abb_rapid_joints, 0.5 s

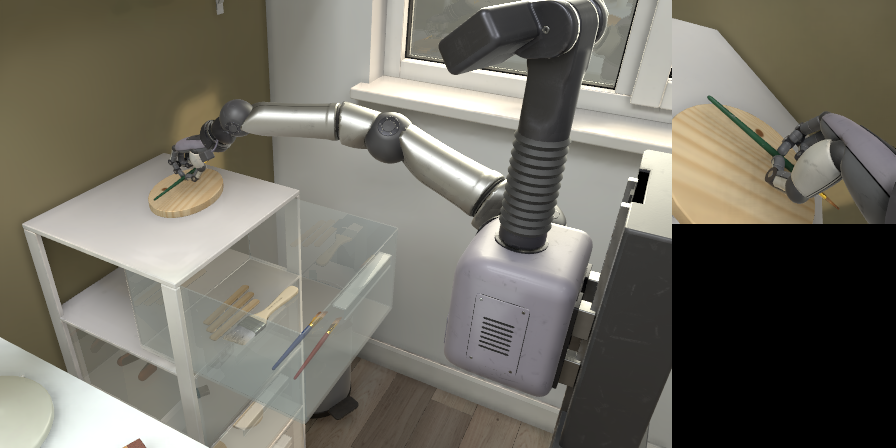R joints 112 13 51 39 -66 -39 24, 754 -108 252, 22 6 -97, 98 3 22, 0, tips 15 30 91, 16 45 91, 5 37 54, -8 36 48. Torso joints 605. Camera -49 700 802, 41 -75 -51, -87 -49 1
MoveAbsJ [111.7,13.0,50.9,39.0,-66.0,-39.1,24.3], vmax, fine, tool0;
g_MoveTo 0.0;
Set_thumb [15.2,30.3,90.5];
Set_index [16.2,44.7,91.4];
Set_middle [5.5,37.5,53.9];
Set_ring [-8.5,35.7,48.2];
Set_torso [604.9];

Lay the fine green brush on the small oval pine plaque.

MoveAbsJ [111.0,13.4,49.6,40.7,-66.8,-37.0,26.1], vmax, fine, tool0;
g_MoveTo 0.4;
Set_thumb [15.4,35.1,88.5];
Set_index [16.7,41.2,89.6];
Set_ring [-8.4,35.7,48.1];
